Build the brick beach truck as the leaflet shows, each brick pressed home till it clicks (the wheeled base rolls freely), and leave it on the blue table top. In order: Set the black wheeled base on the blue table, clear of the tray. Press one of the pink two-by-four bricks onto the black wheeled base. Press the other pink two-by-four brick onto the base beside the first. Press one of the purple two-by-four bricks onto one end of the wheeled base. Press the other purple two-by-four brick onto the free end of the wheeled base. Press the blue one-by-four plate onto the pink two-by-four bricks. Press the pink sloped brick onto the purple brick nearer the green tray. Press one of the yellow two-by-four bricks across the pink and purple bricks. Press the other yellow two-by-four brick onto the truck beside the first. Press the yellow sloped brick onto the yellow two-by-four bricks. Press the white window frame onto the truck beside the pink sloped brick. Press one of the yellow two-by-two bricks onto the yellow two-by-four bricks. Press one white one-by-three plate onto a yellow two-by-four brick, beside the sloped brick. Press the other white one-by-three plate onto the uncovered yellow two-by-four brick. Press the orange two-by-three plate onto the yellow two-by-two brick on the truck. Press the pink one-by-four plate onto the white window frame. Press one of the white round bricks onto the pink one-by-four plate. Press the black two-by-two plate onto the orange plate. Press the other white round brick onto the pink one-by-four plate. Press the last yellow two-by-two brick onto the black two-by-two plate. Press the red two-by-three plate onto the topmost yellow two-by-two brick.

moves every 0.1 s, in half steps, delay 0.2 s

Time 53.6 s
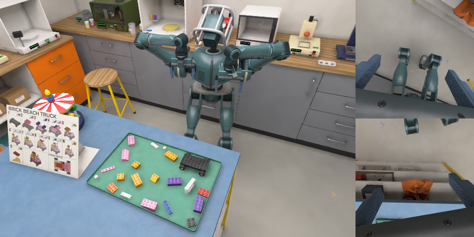C540 R500668536500600500599500483110e442630580 L560672502499600500401499517110e628631531

hold
R500496500 L500496500
R500486500e500486500 L500486500e500486500
R500472500e500470500 L500472500e500470500
R500458500e500458500 L500458500e500458500
R500450500e502456499 L500450500e498456501
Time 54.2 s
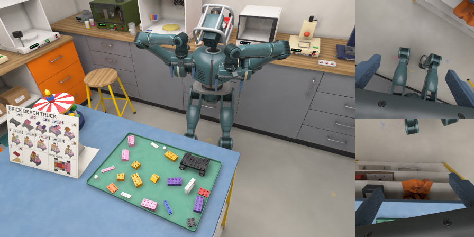C540 R500666536500600500599500483110e442629580 L560670502499600500401499517110e628630531

R500446500e502456499 L498446501e498456501
R500452500e502456499 L500452500e498456501
R500460500e500458500 L500460500e500458500
R500460500e500458500 L500460500e500458500
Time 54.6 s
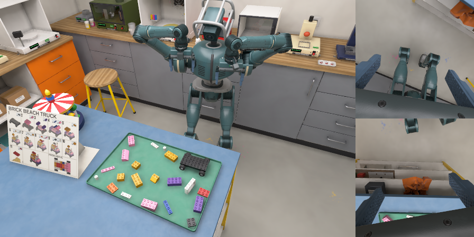C540 R500655536500600500599500483110e442620580 L560660502499600500401499517110e627621531

R500460500e500458500 L500460500e500460500
R500460500e500458500 L500460500e500458500
R500458500e500458500 L500458500e500458500
R500458500e500458500 L500458500e500458500
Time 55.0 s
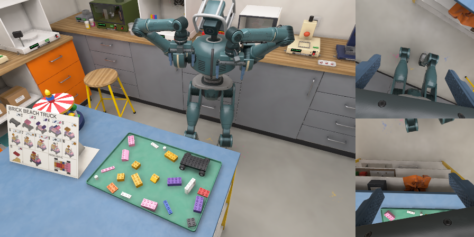C540 R500647536500600500599500483110e442611580 L560651502499600500401499517110e627612531

R500458500e500458500 L500458500e500458500
R500460500e500458500 L500460500e502458499
R500466500e497460499 L500466500e502460499
R500478500e496466500 L500478500e504466498
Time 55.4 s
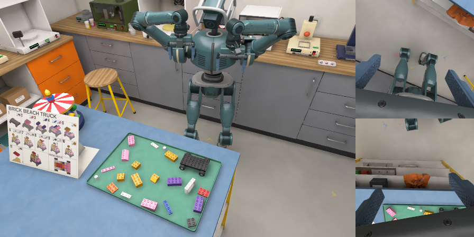C540 R500638536500600500599500483110e442602580 L560642502499600500401499517110e627603531

R500490500 L502490499
hold
L500500500
hold
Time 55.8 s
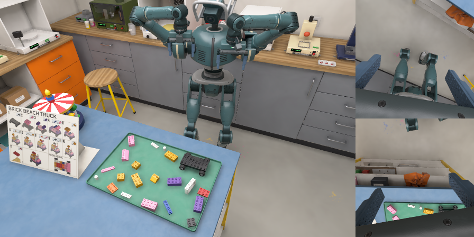C540 R500634536500600500599500483110e442595580 L560638502499600500401499517110e628597530

hold
B501500500
B508498499
B519494496
B533490494
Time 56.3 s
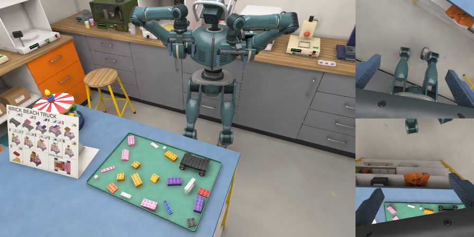C540 R500634536500600500599500483110e442595580 L560638502499600500401499517110e628597530

B544487492
B553485490
B559483488
B561482488
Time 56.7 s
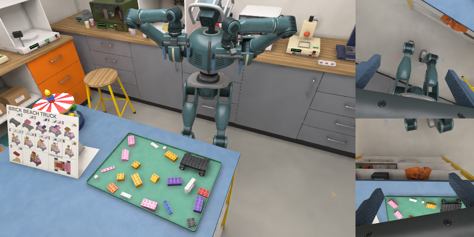C540 R491634524500600500598500481110e436595571 L551638488499600500402499519110e621597518

B561482489
B558483489
B550485490
B541488492
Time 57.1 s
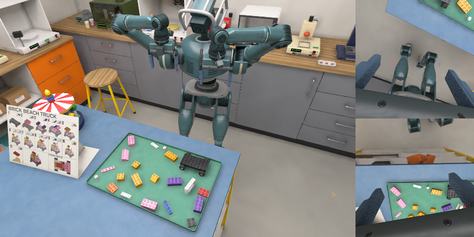C540 R476634501500600500597500478110e423595551 L535638464499600500402499522110e606597492

B530491495
B518495497
hold
hold
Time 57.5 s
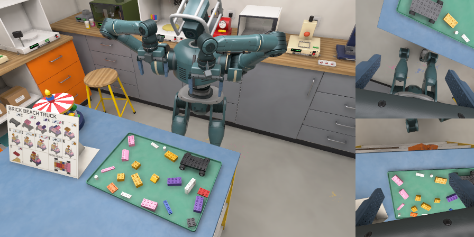C540 R466634487500600500597500476110e412595536 L524638448499600501403499524110e594597472

hold
hold
hold
hold
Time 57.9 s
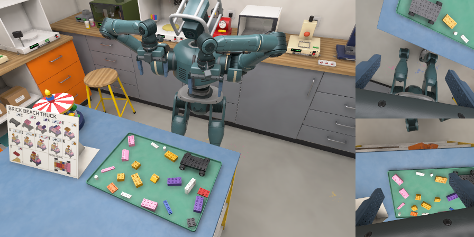C540 R467634488500600500597500476110e412595536 L524638449499600500403499524110e594597472

hold
E499500
E486504
E458513
E424523
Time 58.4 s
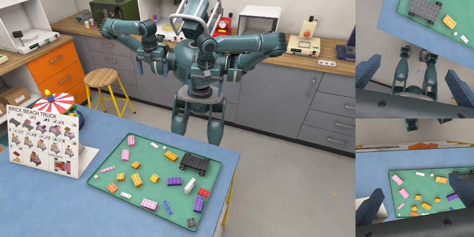C540 R466634488500600500597500476110e412595536 L524638448499600500403499524110e594597472

E397531
E387534
E397531
E426522
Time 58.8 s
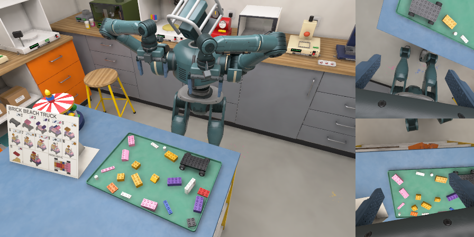C540 R466634488500600500597500476110e412595536 L524638448499600500403499524110e594597472

hold
hold
hold
hold
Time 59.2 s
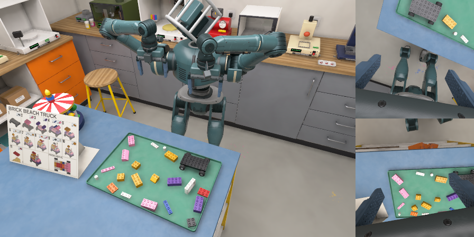C540 R466634488500600500597500476110e412595536 L524638448499600500403499524110e594597472

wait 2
R495500496500502500500 L504504502
R476504481499510502500 L523520508
R453508462498520505500 L546538516
R441510450495538511500 L567554522
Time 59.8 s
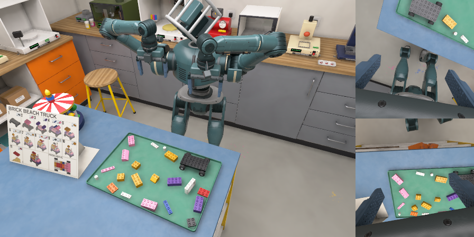C540 R466634487500600500597500475110e412595536 L524638449499600500403499524110e594597472

R435510448491554516500e507492499 L578562527
R435508448488562517500e513488501 L583566530
R437506450486564518500e513488499 L585568530
R438508451484564517500e511492494 L583566530
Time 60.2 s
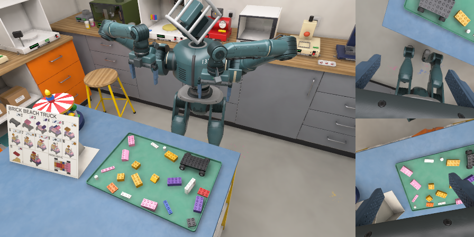C540 R455636478493600498587505451110e411596535 L537649453499600500403499524110e608603473

R439508449480562515500e512490492 L581566529
R437508449478562515500e508494491 L582568532
R436506450477562514500e500508480 L582568532
R438506451476560511500 L581568529
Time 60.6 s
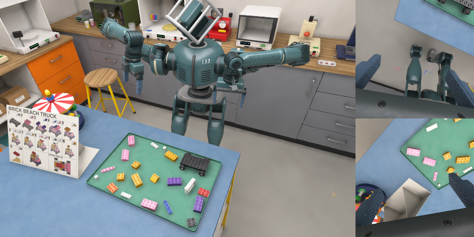C540 R442637467480598493555505417110e414594534 L554663460499600500403499524110e626614479

R438508451474560510500 L581566529
R439508449471560511500e503508477 L583568530
R441506450469558511500e498514475 L581566529
R441506450467556510500e501512477 L572560525
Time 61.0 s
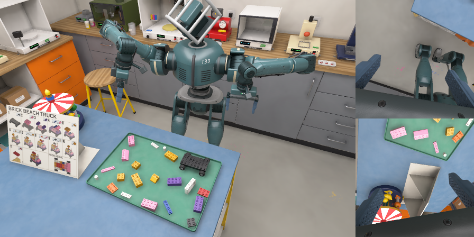C540 R428639457467594489513492401110e414595530 L571678466499600500403499524110e642631490

R440506452466556509500e500516474 L560548522499500497500
R440506452464556508500e497522472 L537530514
R438506451462554507500e498522471
R439508449461552509500e496526470
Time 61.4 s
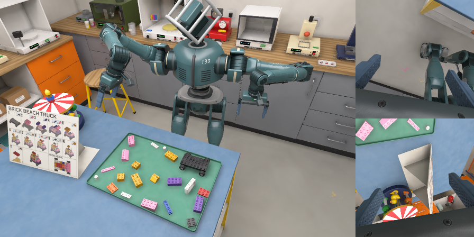C540 R414640445454587484468466412110e414600523 L588691473500600500403500524110e651653509

R439508449457552508500e498526469
R441506450456550505500
R439504449458546506500e505524469
R438506447465536505500e501534463
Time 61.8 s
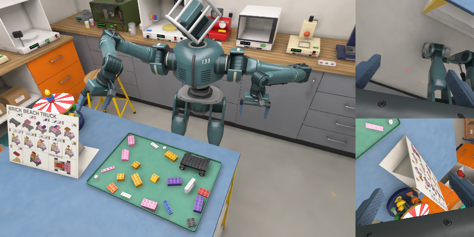C540 R403642435444580481443445439110e414604518 L588692473500600500403500524110e651653509

R441508450475524502500
R461506470488512503500
R488500488
R500498500
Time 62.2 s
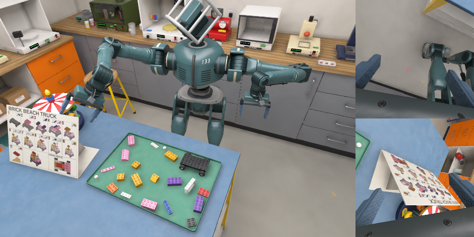C540 R390643425436574478432433471110e415610510 L588692473500600500403500524110e651653509

hold
hold
hold
R533512499501498498468
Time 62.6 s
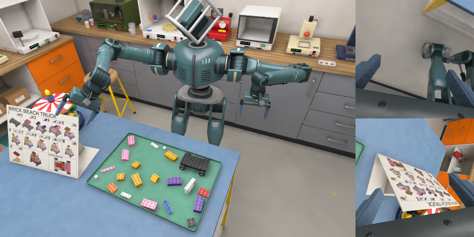C540 R388643423435573478432431474110e415610509 L588692473500600500403500524110e651653509

R564524498503496497500
R590534498509490495500
R601540498512484492500
R605542500515480491500
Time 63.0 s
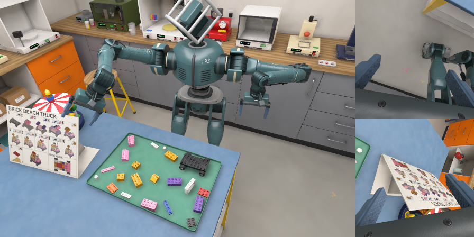C540 R394646423436573478432432472096e416610509 L588692473500600500403500524110e651653509

R603542499517480490500
R603542499518480488500
R603542499516480487500
R603540499515480487500
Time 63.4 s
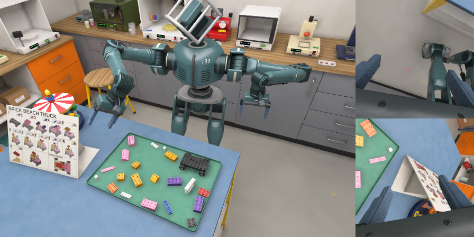C540 R416654423443579478433440456078e420611505 L588692473500600500403500524110e651653509

R603542499516480487500e534506471
R603540499515480487500e537508470
R603540499515480485500e537514470
R602540501515480485500
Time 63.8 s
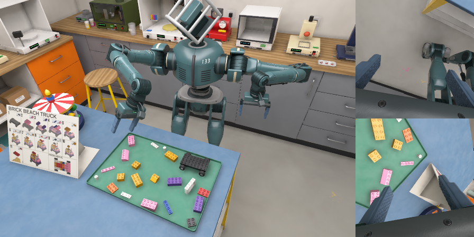C540 R438662423454586480436452440078e426612499 L588692473500600500403500524110e651653509

R605540500513480484500
R602540501513480484500
R602540501513482484500
R604540502514482482500
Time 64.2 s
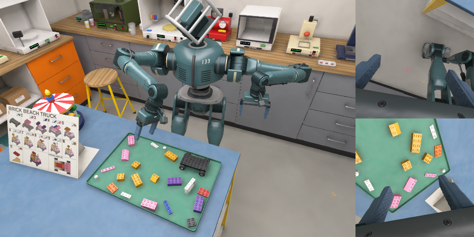C540 R460671423466592483442465427078e434616492 L588692473500600500403500524110e651653509

R607540501512482481500
R602538501512482481500
R604538502512482481500
R604540502512484481500
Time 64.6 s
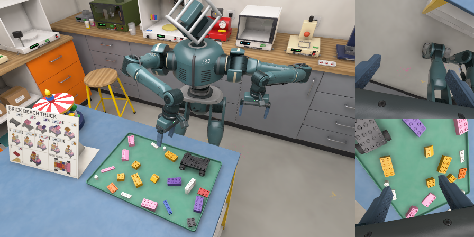C540 R481679423479597489449480416078e444622485 L588692473500600500403500524110e651653509

R604544502511484481500
R595558502510486482500
R582574501506490485500
R555586500504494491500
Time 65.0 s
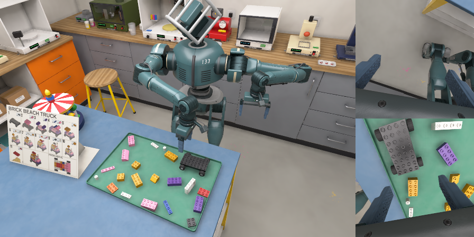C540 R503688424493600497458494409078e457630480 L588692473500600500403500524110e651653509

R527584499
R509554500
R504520502
hold
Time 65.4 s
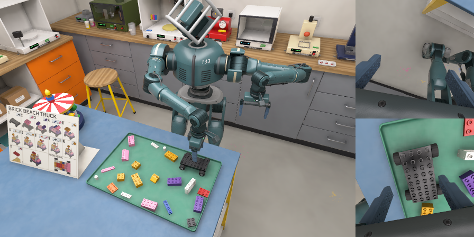C540 R516706424500600501463501407078e466643478 L588692473500600500403500524110e651653509

hold
R481502494
R465504489500502500500
R471504492
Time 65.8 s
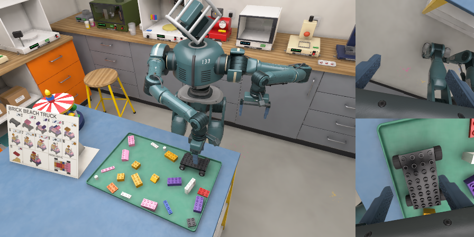C540 R516707424500600500462500407078e465643478 L588692473500600500403500524110e651653509

hold
hold
hold
hold
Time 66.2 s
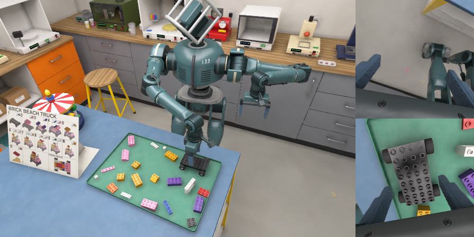C540 R511708422500600500462500408078e462643478 L588692473500600500403500524110e651653509

hold
R500520500
R500538500
R499548502
R500544500
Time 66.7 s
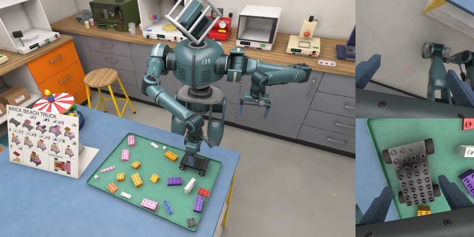C540 R511709422500600500462500408078e463644478 L588692473500600500403500524110e651653509

R500532500
R500518500
R500506500
hold
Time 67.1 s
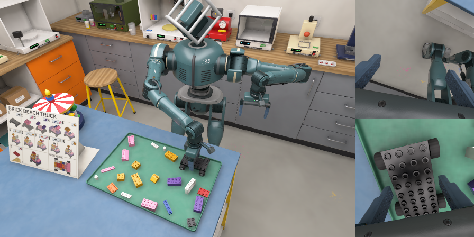C540 R511718422500600500461500408078e463649478 L588692473500600500403500524110e651653509

R500500500500500500474
hold
hold
hold
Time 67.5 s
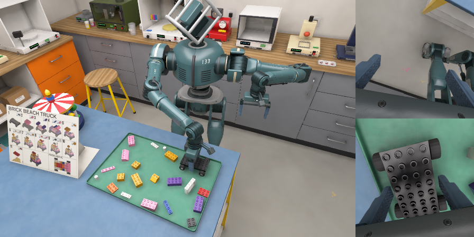C540 R511719422500600500461500408073e463649478 L588692473500600500403500524110e651653509

hold
hold
R497468503e494476499
R488438508e478456501
R461428520e445442506
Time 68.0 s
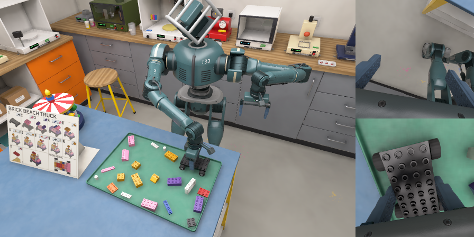C540 R511718422500600500462500408062e463648478 L588692473500600500403500524110e651653509

R433440534e416448513
R413466545502502501500
R403490552
R397504556
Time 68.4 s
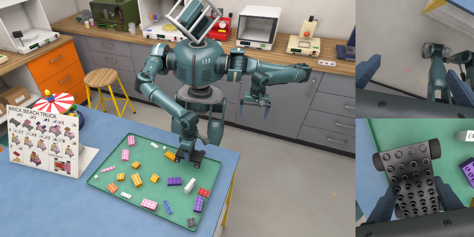C540 R504706426500600500462500408062e452639479 L588692473500600500403500524110e651653509

R397506556
R397506556
R399506556
R400504555500502500500
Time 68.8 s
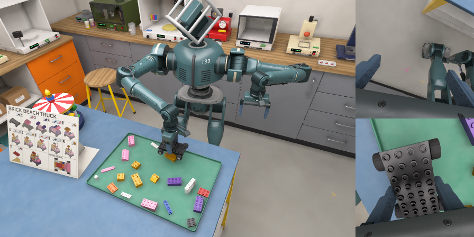C540 R483705437500600500461500408062e430635488 L588692473500600500403500524110e651653509

R400504555
R398506554
R400506555e436500577
R400504555502502501500e440502583
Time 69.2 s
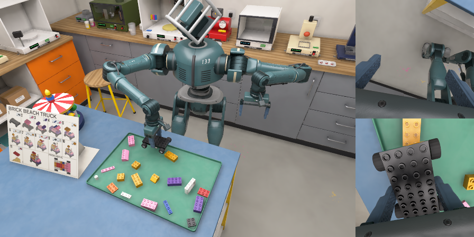C540 R462706449500600499460499408062e411635502 L588692473500600500403500524110e651653509

R401504553e448504584
R398504554
R400504555
R399504556
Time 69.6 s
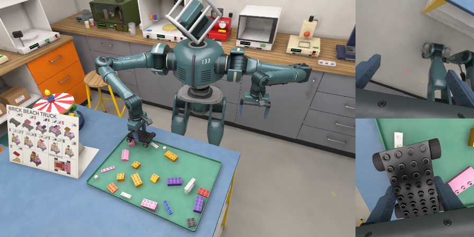C540 R441707460500600500459500409062e398636519 L588692473500600500403500524110e651653509

R400504555
R400504555502502501500
R400506555
R401512553
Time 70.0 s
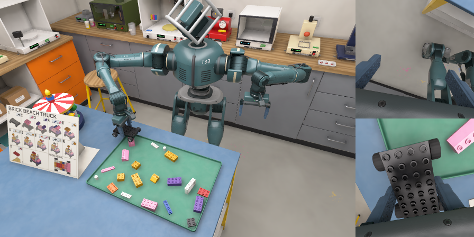C540 R419708472500600499459500409062e390640539 L588692473500600500403500524110e651653509

R406520551
R428534541
R454546526
R480540511
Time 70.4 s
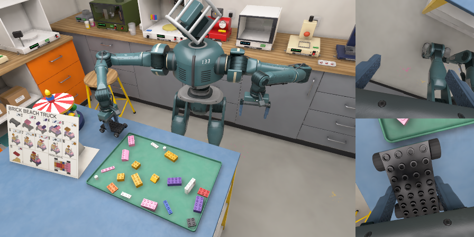C540 R399711483501600500459500409062e387645556 L588692473500600500403500524110e651653509

R494526504
R500512500
R501508498
R501504498
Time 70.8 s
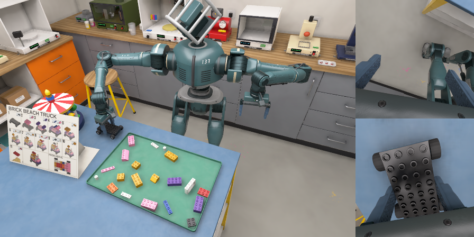C540 R393719486500600500459500409062e387647559 L588692473500600500403500524110e651653509

R500502500
hold
R500502500
hold
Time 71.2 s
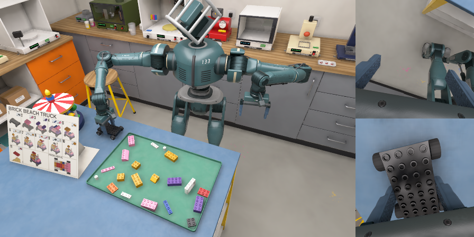C540 R393720486500600500459500409062e387647559 L588692473500600500403500524110e651653509

hold
hold
hold
R500502500502500501515
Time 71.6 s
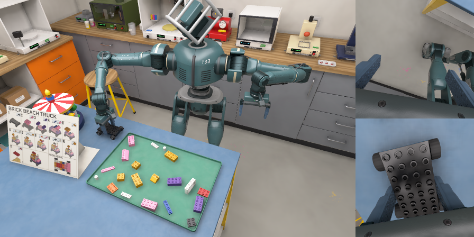C540 R393720486501600499459500409062e388647559 L588692473500600500403500524110e651653509

hold
hold
hold
R500494500
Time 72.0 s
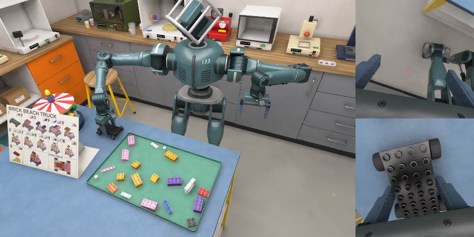C540 R393720486500600500459500409073e387647559 L588692473500600500403500524110e651653509

R500474500
R504456495500498500500e502488505
R522452485500490500500e500484489
R540462474500480500500e500482474
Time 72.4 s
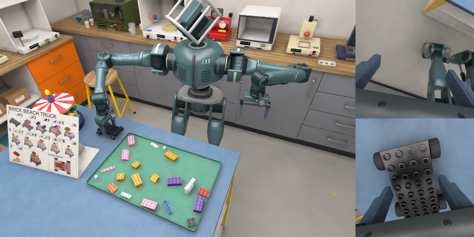C540 R393718486500600500459500409077e388647559 L588692473500600500403500524110e651653509

R552478466500470500500
R553488464500466500500
R557496464500466500500
R557498464500466500500
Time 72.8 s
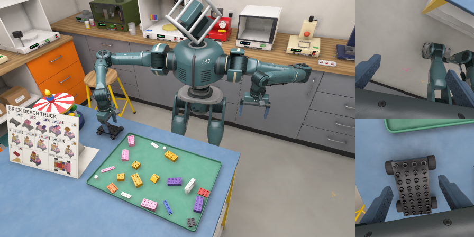C540 R400710482500600500471500404077e388644554 L588692473500600500403500524110e651653509

R557498464500466500500
R555498463501466498500
R558500462501464498500
R555504463498466499500
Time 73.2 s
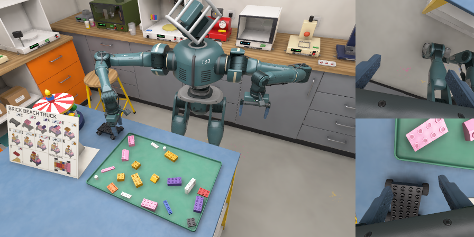C540 R411709474499600500496500400077e389641544 L588692473500600500403500524110e651653509

R555512465498474499500e517488446
R548520471500482500500
R527514483500490500500
R509506495
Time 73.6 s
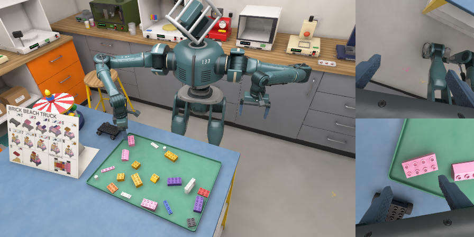C540 R423710467500600500519500402077e392639532 L588692473500600500403500524110e651653509

hold
hold
R500516500
R502532501498502499500
